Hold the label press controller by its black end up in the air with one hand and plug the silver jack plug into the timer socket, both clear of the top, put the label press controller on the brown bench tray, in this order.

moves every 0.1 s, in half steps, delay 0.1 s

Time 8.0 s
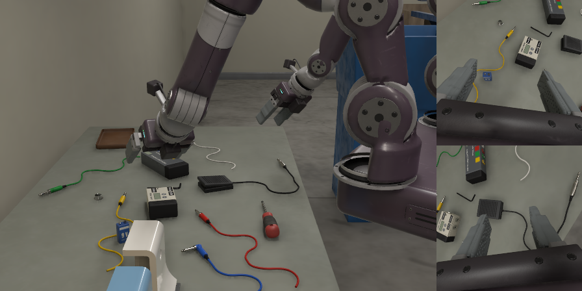C518 R532592597450576541579521557060e590491544 L461586512465563569591506540094e516490457

R548516592502532483500 L502514596503518496500
R551518595504534482500 L501514598503518496500
R549522594506536481500 L500514597503518496500
R551528595508540476500 L501516589503516496500
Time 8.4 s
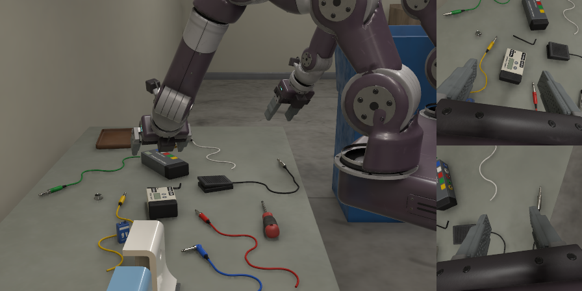C518 R540594616465580549590515540060e585490558 L461589533477563574596502527094e509495469

R549528583508538471500 L503510575501514497500
R536514560509532469500 L504508556502510499500
R517500532509526466500e506514520 L502504530502506499500e517544502
Re505512502
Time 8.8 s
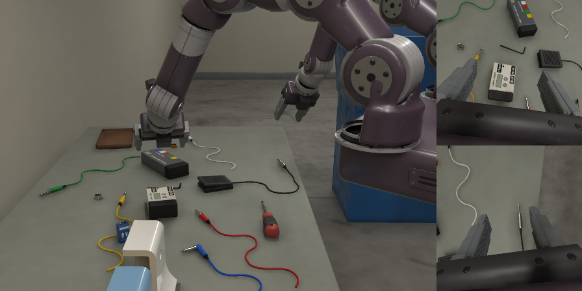C518 R549599632473580553596516524060e583491573 L461592549486563576598500518094e504499480

Re504510495
R496494505507516465500e505508497
Re505508497
Re505508497
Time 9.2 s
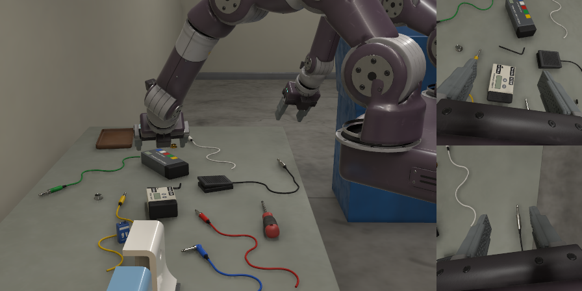C518 R549599632473580554596516524060e583492574 L461592549487563576598500517094e507504478

Re505508497
Re505508497
Re505508497
Re505508497 L503496496
Re505508497 L503496496
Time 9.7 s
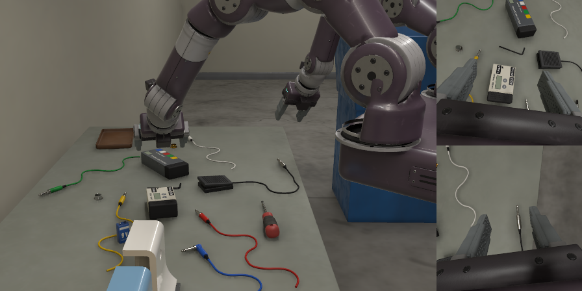C518 R549599632473580554596516524060e583492574 L461592549487563576598500518094e507504478

Re505508497 L503496496
R498496505e505508497
Re505508497
Re505508497
Re505508497
Re505508497
Re505508497
Re505508497
Re505508497
R501500497500500500500 L501500497
R501508497e498514501 L501510497e498514501
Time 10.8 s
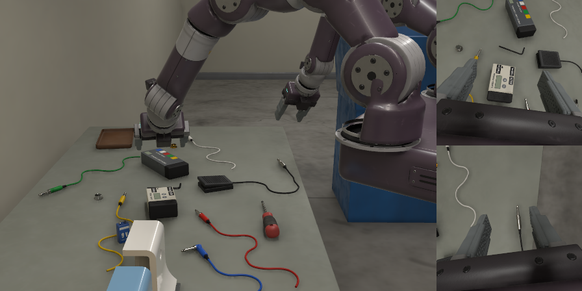C518 R549599632473580554596516524060e583492574 L461591549487563576598500517094e507503478

R502524499e500528500 L502524499e498528501
R502538499e498542501 L502538499e499542503
R502548499e497550504 L502548499e496550502
R501548497e497550504 L501548497e496550502
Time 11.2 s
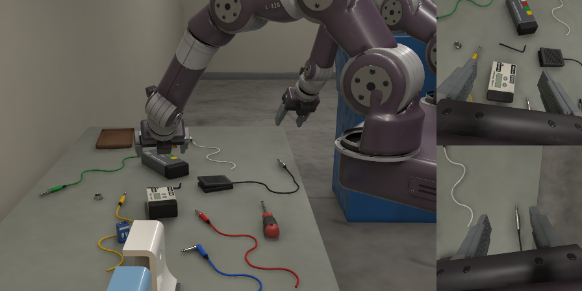C518 R549605632473580554596515524060e583497574 L461597549487563576598500517094e507509478

R501544497e498546501 L501542497e498546501
R501540497e498544501 L501538497e498544501
R502536499e500540500 L502536499e498540501
R502534499e500540500 L502536499e498540501
